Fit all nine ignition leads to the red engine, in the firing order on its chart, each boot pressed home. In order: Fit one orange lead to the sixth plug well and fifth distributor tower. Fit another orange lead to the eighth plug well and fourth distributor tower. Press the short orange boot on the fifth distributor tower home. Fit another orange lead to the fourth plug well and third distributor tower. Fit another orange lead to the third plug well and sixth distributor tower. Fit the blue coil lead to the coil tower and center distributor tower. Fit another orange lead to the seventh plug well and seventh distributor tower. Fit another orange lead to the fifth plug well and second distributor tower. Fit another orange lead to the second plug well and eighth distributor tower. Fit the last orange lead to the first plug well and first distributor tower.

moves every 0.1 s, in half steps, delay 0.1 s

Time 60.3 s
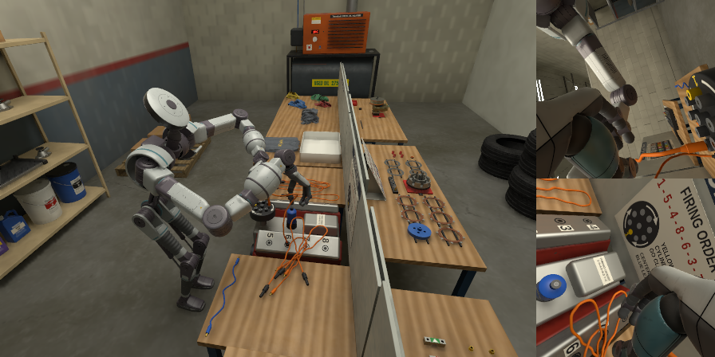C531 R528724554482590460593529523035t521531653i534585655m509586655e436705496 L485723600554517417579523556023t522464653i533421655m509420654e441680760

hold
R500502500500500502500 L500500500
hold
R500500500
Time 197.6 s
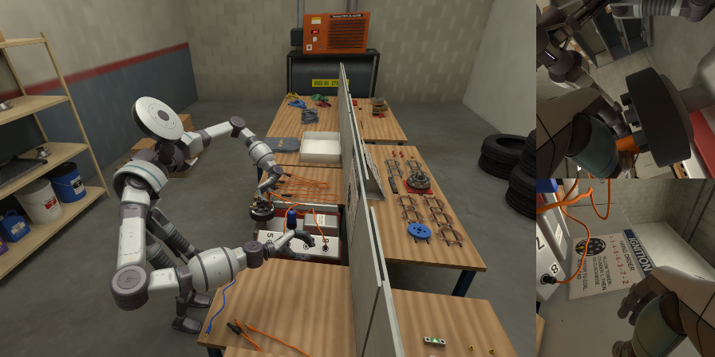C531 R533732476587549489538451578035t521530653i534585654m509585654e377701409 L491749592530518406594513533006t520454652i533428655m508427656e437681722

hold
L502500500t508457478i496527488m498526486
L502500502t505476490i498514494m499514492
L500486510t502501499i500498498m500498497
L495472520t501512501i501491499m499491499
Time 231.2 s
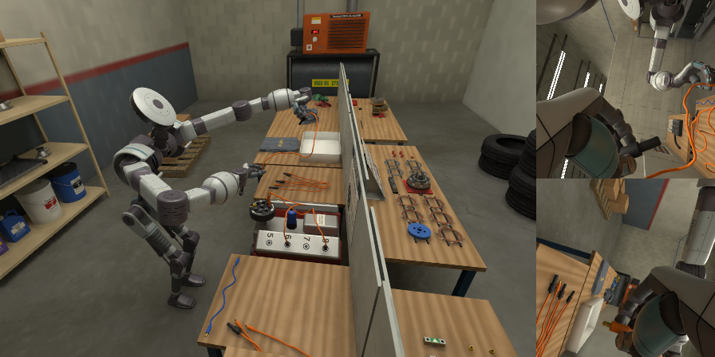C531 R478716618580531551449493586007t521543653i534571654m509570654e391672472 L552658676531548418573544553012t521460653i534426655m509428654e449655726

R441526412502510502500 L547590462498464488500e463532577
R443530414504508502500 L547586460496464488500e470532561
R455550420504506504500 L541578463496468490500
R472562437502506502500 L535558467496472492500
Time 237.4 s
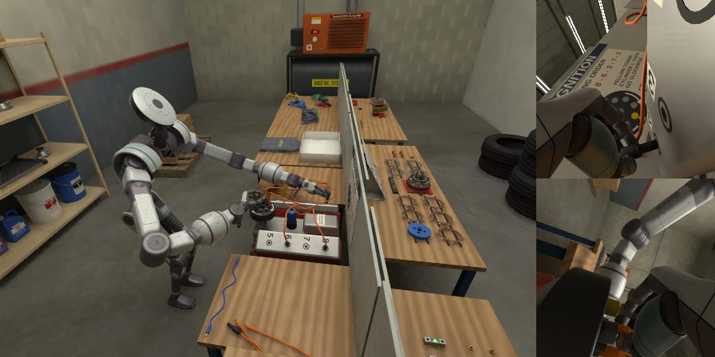C531 R481747601587518547457480588008t520543653i534570655m509570654e372719470 L583769630590540483488560579013t520461653i534427655m509429654e435742713

Ri498489496 L490504498502504506500i497512496
Rt503520494 L492504500500504506500
R500502500 L492504500
L494504498500502506500
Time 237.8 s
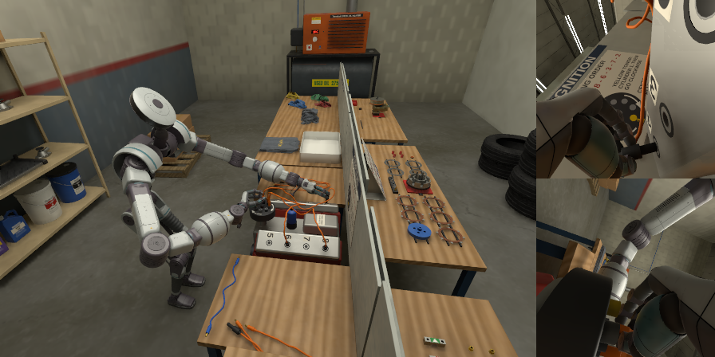C531 R481747601587517547457480588008t520542653i534570655m508570654e371719470 L582769630588543481488560579012t520461654i533427655m508429654e435740716

L496506496500504506500t503478493
L498508496500504506500
L498510494500504506500
L498512494500502506500
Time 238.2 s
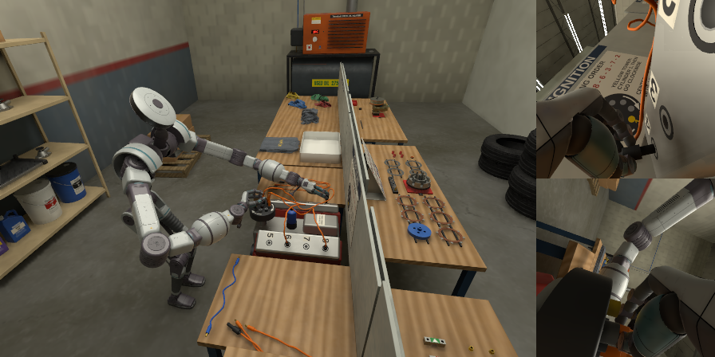C531 R481747601587517547457480588008t520542653i534570655m508570654e371719470 L581770630586546479487560579012t520461654i533428655m508429654e436737717

L498512496500502506500
L498512496
hold
hold
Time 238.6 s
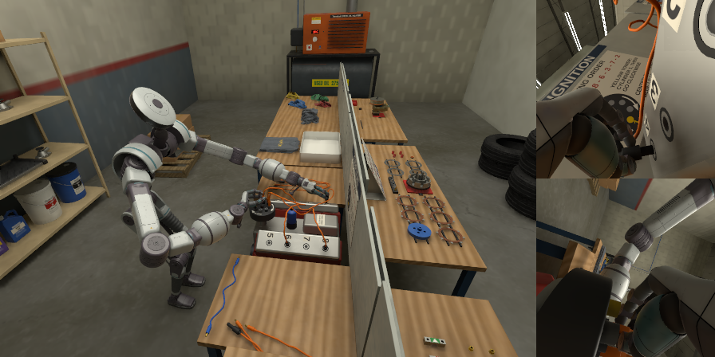C531 R480747601587517547457480588008t520542653i534570655m508570654e371719470 L581770629586547479487560579012t520461654i533428655m508429654e437736717

Rt505532487i497483493m499485492 L500516494t505466487i498517493m499515493
Rt508547476i495475489m498477487 L498520490t508451476i496524489m499523488
R502506498t508549474i495474488m498476487 L498522488t509449474i495525488m499524487
R502510498 L498524490
R502512496t509549474m496476487 L502520490i494522490
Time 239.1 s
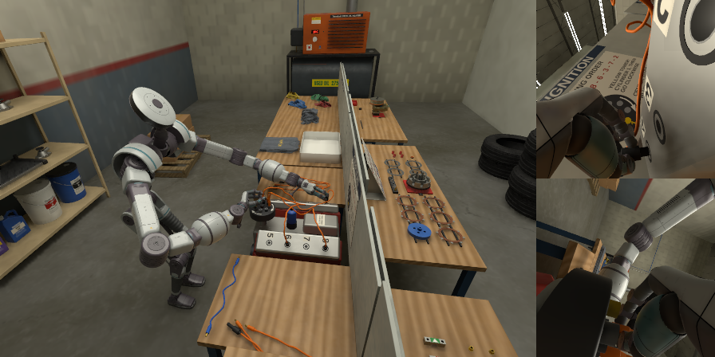C531 R480747601587517547457480588006t519544653i531570655m510570654e371720470 L580771628585547478487560579006t519459653i539436652m507428654e437737717

R504514496i497473487m496475486 L502524490t510449474i490516493m499526487
R506516496500500502500t510549474 L502528488
R506518496 L504532486i492520491m499527486
R506522494 L505536484t509453477i496521491m498526487
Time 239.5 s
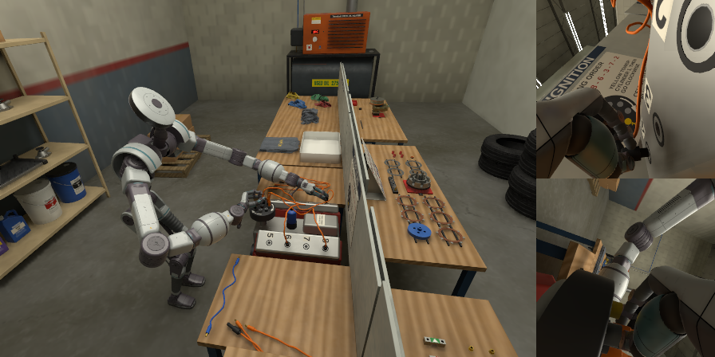C531 R480748601587517547456480588006t518544653i532570655m509570655e371720471 L579771628586547478487561578006t519457653i534434653m508427655e436738716

R506524494 L505540482t508457480i495518492m498525488
R508526494 L507540482t507460483i495516493m499523489
R508528494 Lt507465486i502516494m498521490
R508528492 Lt505469488i501513495m496519491
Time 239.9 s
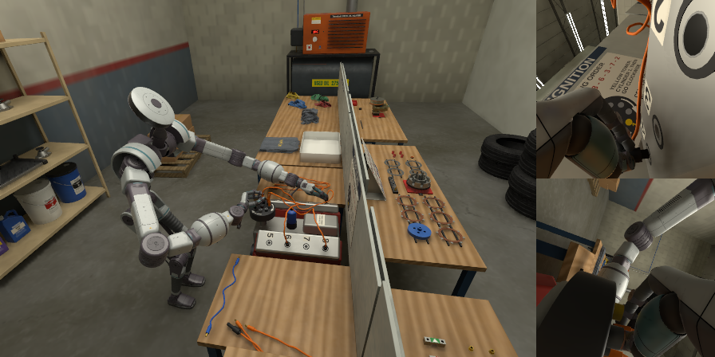C531 R480748602587516547456480588006t516544652i532569655m509571655e371721471 L579771628586546479487561578005t520457653i532436653m512428656e436739715

Lt504473490i499509496m496516493
Lt505478493i498506498m500514494
Lt505483495i499503498m501512495
Lt504488497i499501499m501510496
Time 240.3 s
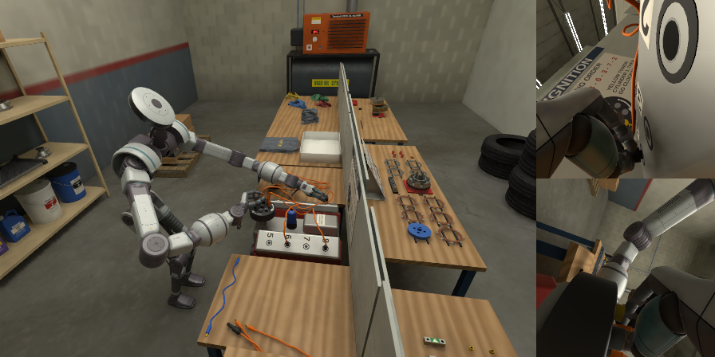C531 R480748601587516547456480587005t515545652i532569655m509571655e371721471 L578773627586547479487560579005t519457653i533436653m509427656e436740715

Lt503492498i500499500m500508497
R510526488500502504500
R510526486506502506500 L512520490
R511526484510502506500 L512518492
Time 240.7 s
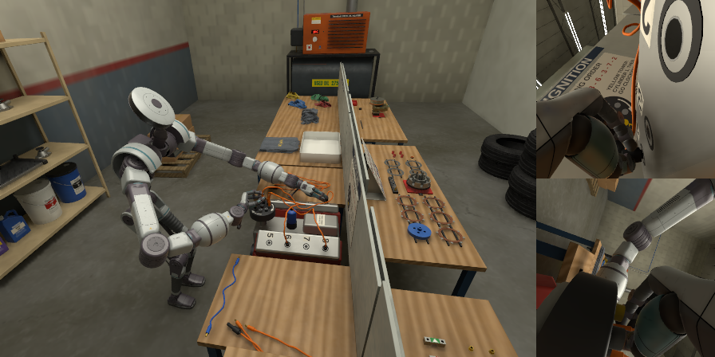C531 R480748601586516548456477587005t515545652i532569655m509571655e371722471 L579773627586547479487560579006t520458653i533436653m509428656e436739715

R507528482508502498500 L510516492
R501530484504502488500 L510516492
R498528490494502486500 L510520490
R498526496482502491500 L510522488
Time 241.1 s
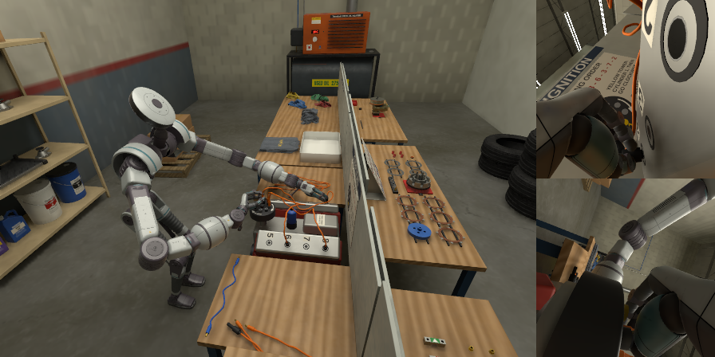C531 R480749601587510548455476586006t515545652i532570655m509572656e368728473 L579773627586547479486560579006t520458653i533436653m509428656e436739715

R502524500476502501500 L508526486
R506522500478502511500 L508530486
R512520498487502520500
R516520497497500524500 L510526488
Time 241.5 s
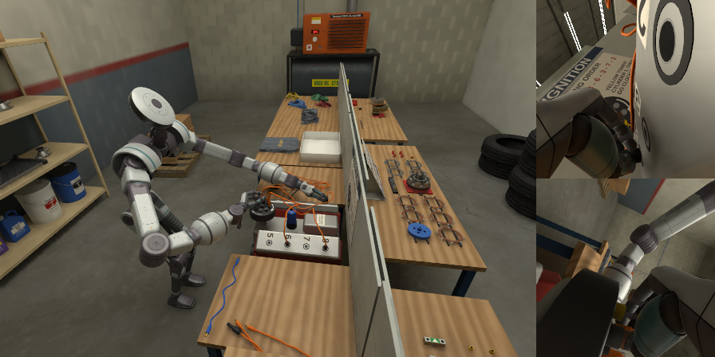C531 R480748602587518546456486589005t516545652i532570655m509571655e374717470 L578774626586547479487560579006t519459653i533436653m509428655e436740714

R516522491507500522500
R517524485514502514500
R511526484514502502500e476544505
R504522486510502490500e470552507
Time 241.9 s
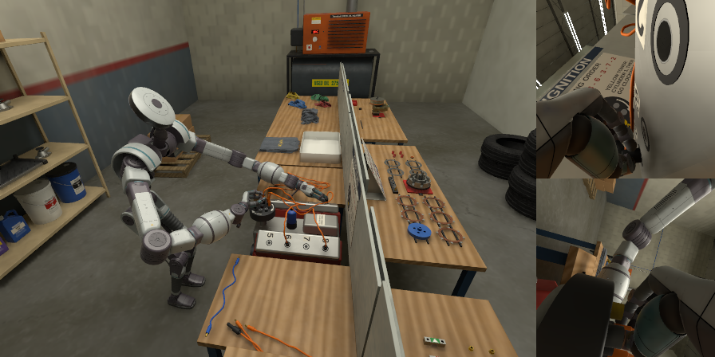C531 R481749601585522548457476587005t516545652i533570655m509571656e373718470 L578774626586547479487560579006t519459653i533436653m509428655e436740714

R502522490500502488500 L510524490e510490492
R502520492494502492500 Le510490492
R504518492494502498500
hold
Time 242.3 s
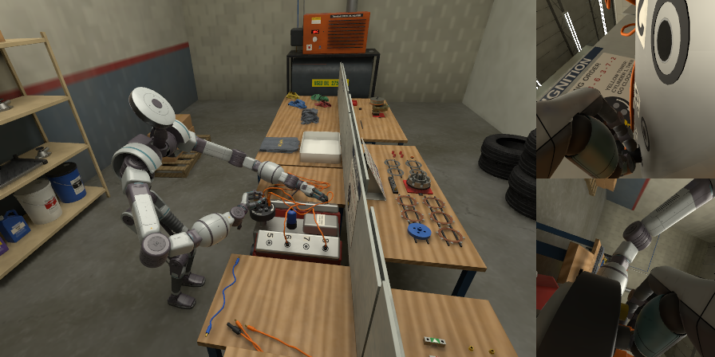C531 R480749601586517547456479587006t516545652i533570655m509571656e372721471 L578774626586547479487560579006t519459653i533436653m509428655e436739715

hold
R502512496498500500500 L504514494
R500506500 L500504496
R500498500 L502498498
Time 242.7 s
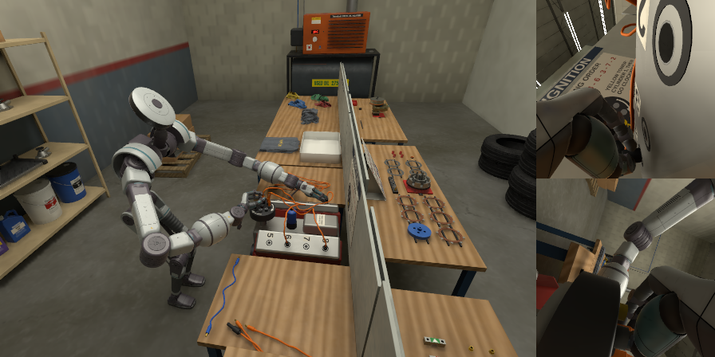C531 R480749601586518547456479587005t516545652i533570655m509571656e372720471 L578774626585547479486560579007t520459653i533435653m509428655e436739716

R500492500 L502494500
L502494500
Lt501490498m499506498
Lt500490498
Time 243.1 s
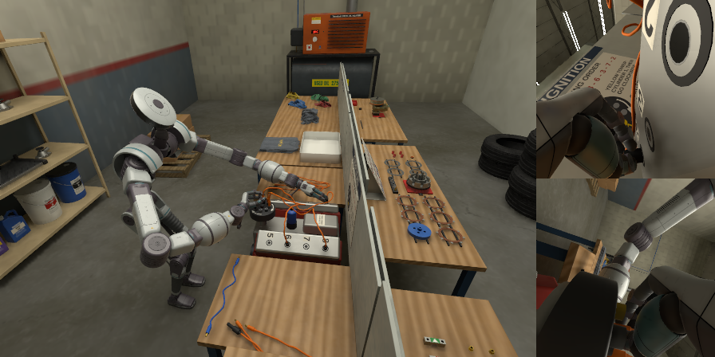C531 R480749601586518547457479588006t518544653i533570655m510571656e372719470 L578773627585548479486559579007t521459654i533435653m509429655e436738717

hold
Rt510548475i495474488 Lt499492498m500504498
R498498500t508537484i497481492m498481489 L500502498t500497499m500501499
R496500498t505513496i499497498m499496496 L498502498t500501500m500499500
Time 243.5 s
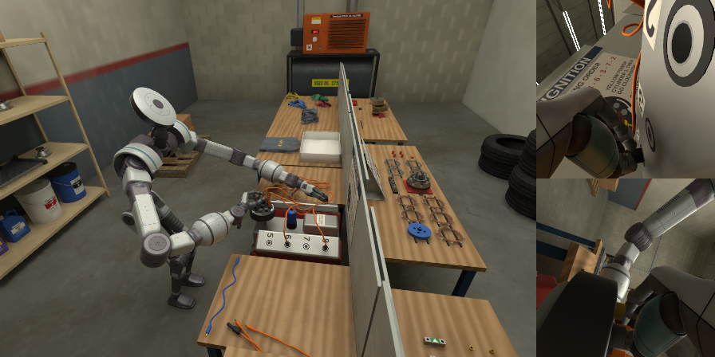C531 R480748602586518547457479588006t519544653i535569655m510571656e372719470 L578773627585548479486560579007t521460654i533435653m509429656e436738717

R484496491t503495500i500508499m500507498 L484496503i500499500
R472490485t502492501i500510500m498508499 L470488513t500501500i500498500m500499500
R461486481t502491501i499509500m499507499 L463482523t500501500i500496501m500497500
R459488479t501494500i499505500m499504500 L467476529t500503500i500491501m500495500
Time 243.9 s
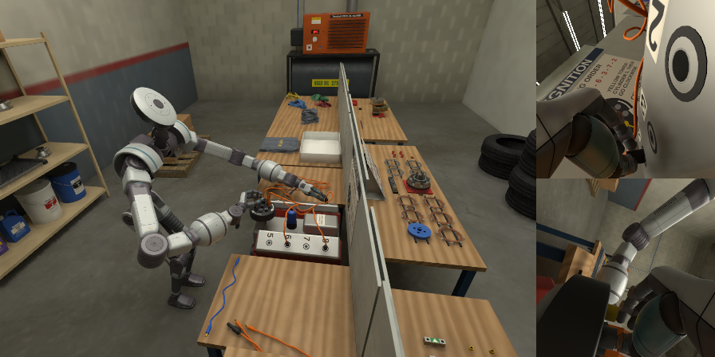C531 R476746599586518547456480588021t521538653i535579654m510579654e368717468 L574771629585548479486560579010t521461654i533433654m509428656e432739723

R453484476t500499500i499500500m499501500 L479480543t500505499i500488501m500492499
R447480472 L490480558t500508499i501487500m500491499
R447478470 L498476568t500508499i501488500m500491499
R453480474m500499500 L502470574t500505500
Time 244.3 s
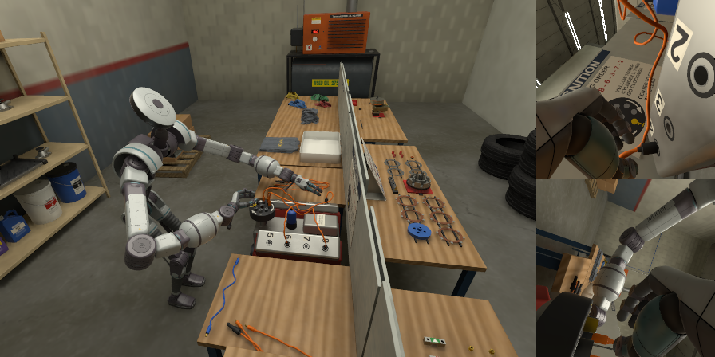C531 R465742593587518547457480588023t521536653i534579654m509580654e357713462 L570766640585548479486560579029t521468653i534419654m509418654e429735734

R470488485 L509464586t500501500
L513462596
L511452598
L503444592
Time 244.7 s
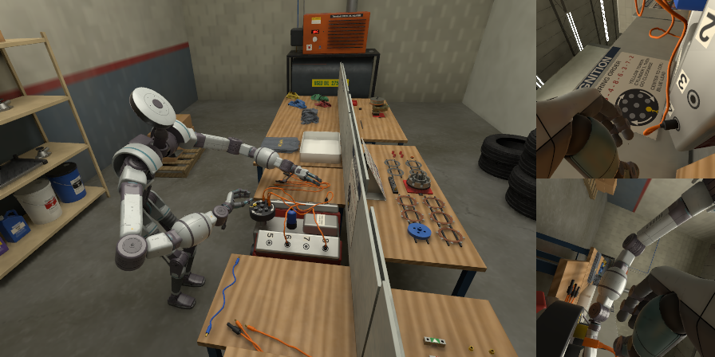C531 R462740591586518547457480588022t521536653i534579654m509579654e353711460 L572757659585548479486560579034t521469653i534415654m509415654e427723746

R500500500 L491426578
L482416563
L478422547
L481442533
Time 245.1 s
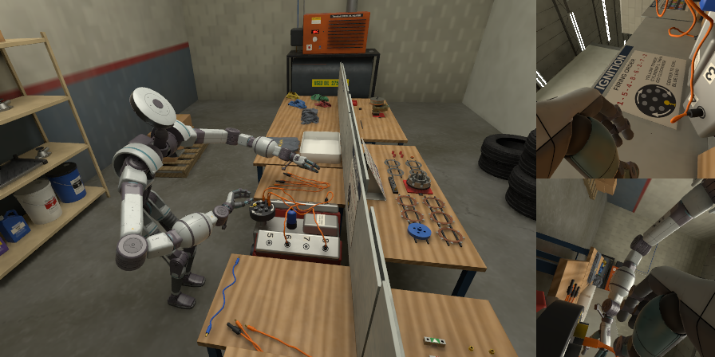C531 R461740591586518547456480588022t521536653i534579654m509579654e353711460 L569741673585548479486560579034t521469653i534415654m509415654e422710757

L489468518
hold
hold
hold
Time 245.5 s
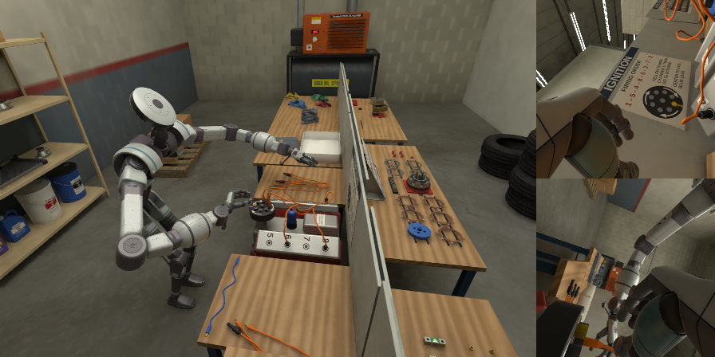C531 R462740591586518547456480588022t521536653i534579654m509579654e353711460 L568737676585548479486560579034t521469653i534415654m509415654e421706760

R500470500 L488498506506508504500t500502500i500498500m500499500
R500438500 L473498515514518510500t500505500i500495500m500495500e503420520
R500412500 L465496525517522517500t500505500m500495500e501406522
R498408500 L459504527517524521500e499416518
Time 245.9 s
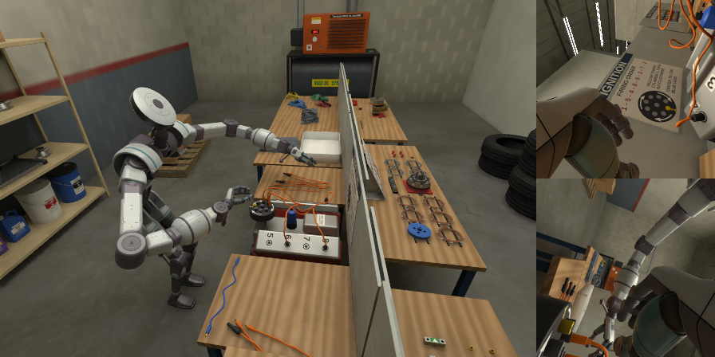C531 R462729591587518547457480588022t521536653i534579654m509579654e354705459 L563737678580555474491553584042t521473653i534411654m509411654e421694763

R500402502 L457504529519526523500e502426512
R502396504500502500500t500499500i500501500m500501500 L457502529521528523500
R507402520498506498500t500496500i500505500m500505500 L457502529521528523500
R511412544494512498500t500492500i500508500m500508500 L455502527521528523500
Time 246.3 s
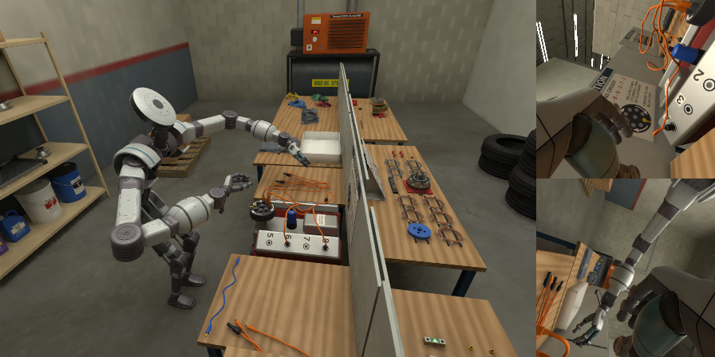C531 R462711592587518546458480588023t521536653i534579654m509580654e356694457 L554737682567567469500542591044t521474653i534410654m509410654e421684765

R518426569490518496500t500490500i500510500m500510500 L457502527523526523500
R523438585488522496500 L459502527523526525500
R523446593488524496500 L457504529521528525500
R523448595488526496500e626444564 L457504527521528523500
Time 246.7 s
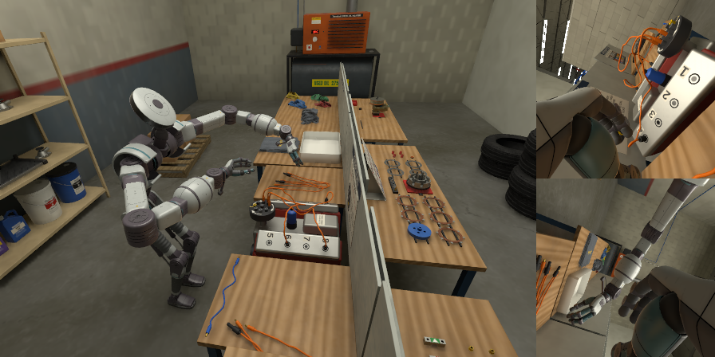C531 R467694608594518530471489595044t521526653i534590654m509590654e378676464 L543738688548582469514527595044t521474653i534410654m509410654e423672764

R523448595488526496500e629444578 L457504525521528523500
R523448593488524496500e627438594 L457500523521528523500
R521456581490522496500e607438590 L457502523523528523500
R516462567492518496500 L457502521523528523500
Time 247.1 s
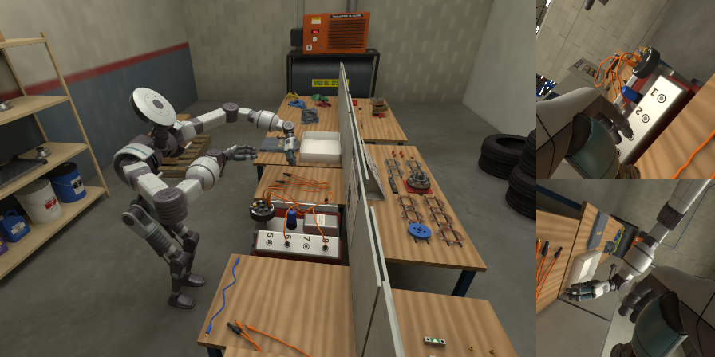C531 R472684626598516512488497599045t521526653i534590654m509590654e403663482 L533739693529592474530517594044t521474653i534410654m509410654e426667760

R509478540494512498500 L457502521521528523500
L455504519521528523500
L455502519523528523500
L455502519523528523500
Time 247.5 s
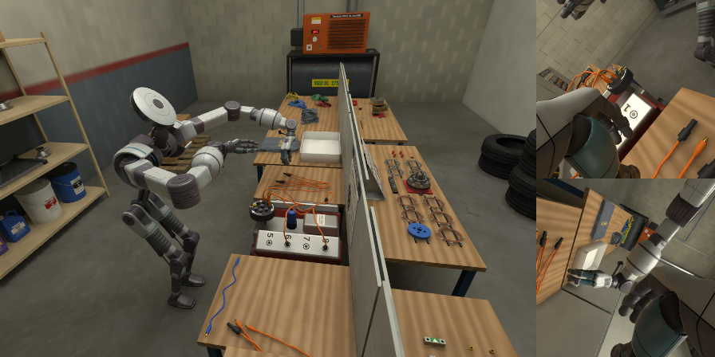C531 R473681631599516506494500600045t521526653i534590654m509590654e409659489 L523740698510598485546509588044t521474653i534410654m509410654e431663755

L457502519521528523500e525480467
L457506521521526523500
L461504519519524521500
L467506515515520517500
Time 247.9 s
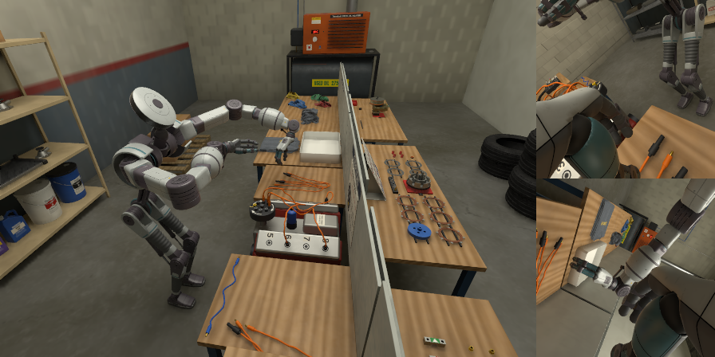C531 R473681631599516506494500600045t521526653i534590654m509590654e409659489 L513741703494600498561505579044t521474653i534410654m509410654e435660750

L482504507510512510500
L492502502
L498500500502502502500
L500500500
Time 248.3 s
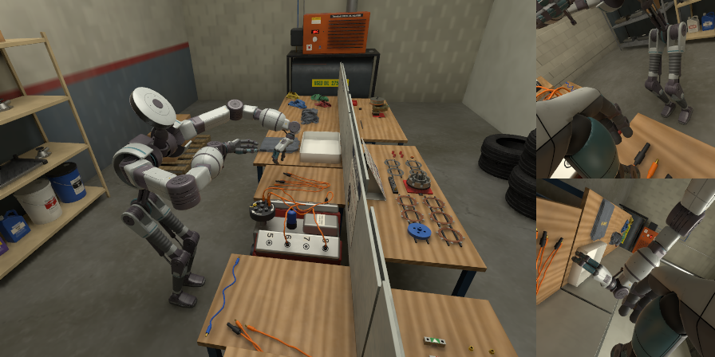C531 R473681631599516506494500600045t521526653i534590654m509590654e409659489 L511741704489599503565505576044t521474653i534410654m509410654e436660748

hold
B505503500
B514510500
B524519500
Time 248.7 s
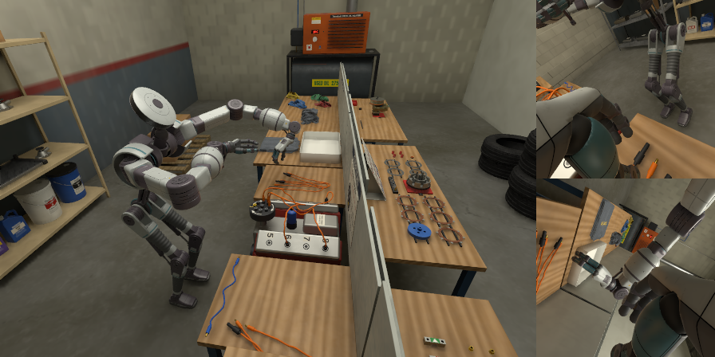C531 R474680631599515506494500600045t521526653i534590654m509590654e412659490 L512740705490599504565504576044t521474653i534410654m509410654e439660749

R512506506 B533526501
B539531501
B541531501
B537529500
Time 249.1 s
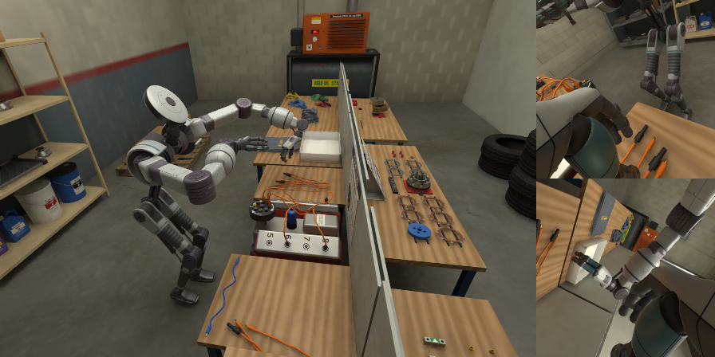C531 R494681642599516507493500600045t521526653i534590654m509590654e429659499 L531742715489599503565505576044t521474653i534410654m509410654e456660759

B530523500
B520515500
B509507500
hold
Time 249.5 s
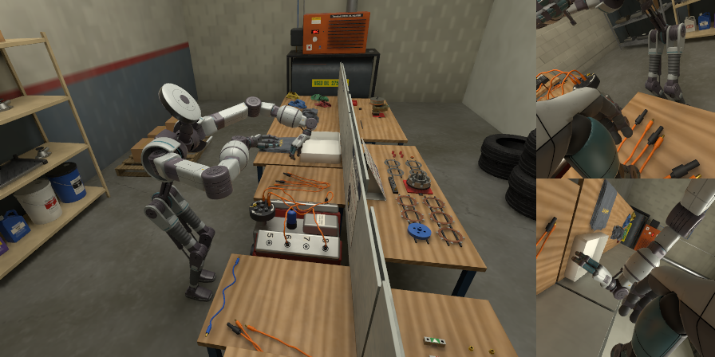C531 R505682647598516506493500600045t521526653i534590654m509590654e440659505 L542742721489599503565505576044t521474653i534410654m509410654e467660764

hold
hold
hold
hold
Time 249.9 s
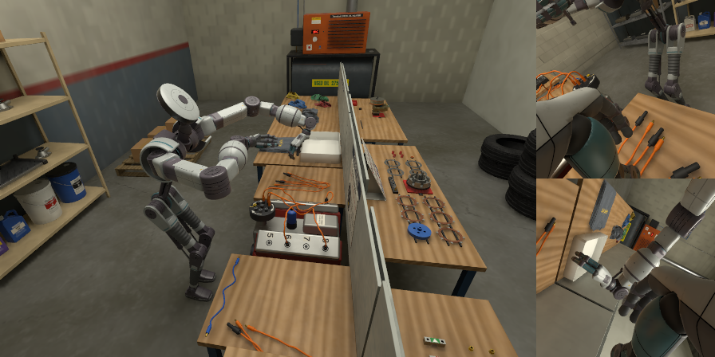C531 R502681646599515507493500600045t521526653i534590654m509590654e439659504 L540741720489599503565504576044t521474653i534410654m509409654e466660764

hold
hold
hold
hold
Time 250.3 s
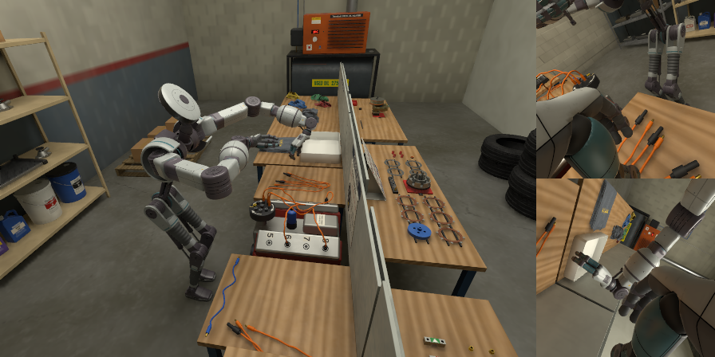C531 R503681647599516507493500600045t521526653i534590654m509590654e440659504 L541741720489599503565505576044t521474653i534410654m509409654e466660764

hold
L500526502t500496500i500502500m500503500
L498552504i500504500m500505500
L496574504t500498500i499500500m500501500
